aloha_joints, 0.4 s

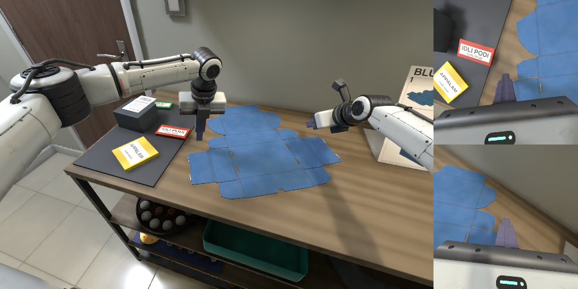R joints 80 9 -83 32 83 -38 -12, 806 -95 58, 66 30 -69, 51 -85 11, 0. L joints 89 30 -92 67 79 -90 68, 605 260 55, 10 18 -98, 51 -85 -10, 0. Torso joints 357. Base. Head 20 42. Camera 148 29 473, 70 26 -67, 34 -94 0
[1.560, 0.521, -1.599, 1.166, 1.373, -1.567, 1.180, 0.00, 1.394, 0.161, -1.454, 0.562, 1.444, -0.662, -0.208, 0.00, 0.357, 0.000, 0.000, 0.000, 0.351, 0.732]

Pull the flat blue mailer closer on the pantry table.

[1.497, 0.522, -1.608, 1.184, 1.337, -1.515, 1.211, 0.00, 1.330, 0.164, -1.445, 0.555, 1.427, -0.607, -0.225, 0.00, 0.357, 0.000, 0.000, 0.000, 0.350, 0.732]
